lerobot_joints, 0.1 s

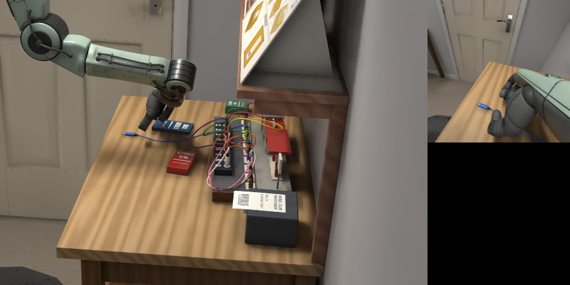R joints 9 13 70 41 -101 -74, 452 78 44, -42 12 -90, 26 97 0, 21, tips 22 28 129, 22 85 131, 8 52 90, -13 48 80. Torso joints 794. Camera 402 -1720 866, 12 89 -44, 99 -11 5
{"j1.pos": 8.9, "j2.pos": 12.7, "j3.pos": 70.3, "j4.pos": 40.5, "j5.pos": -101.3, "j6.pos": -73.6, "grip.pos": 18, "thumb_x.pos": 22.1, "thumb_y.pos": 28.1, "thumb_z.pos": 128.9, "index_x.pos": 22.4, "index_y.pos": 84.6, "index_z.pos": 130.5, "middle_x.pos": 7.8, "middle_y.pos": 52.4, "middle_z.pos": 89.6, "ring_x.pos": -13.4, "ring_y.pos": 48.3, "ring_z.pos": 79.6, "t1.pos": 794.1}

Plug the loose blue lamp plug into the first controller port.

{"j1.pos": 9.0, "j2.pos": 12.8, "j3.pos": 68.9, "j4.pos": 40.3, "j5.pos": -101.3, "j6.pos": -74.3, "grip.pos": 18, "thumb_x.pos": 22.2, "thumb_y.pos": 28.3, "thumb_z.pos": 128.9, "index_x.pos": 22.5, "index_y.pos": 84.6, "index_z.pos": 130.5, "middle_x.pos": 7.8, "middle_y.pos": 52.6, "middle_z.pos": 89.3, "ring_x.pos": -13.4, "ring_y.pos": 48.3, "ring_z.pos": 79.7, "t1.pos": 794.1}
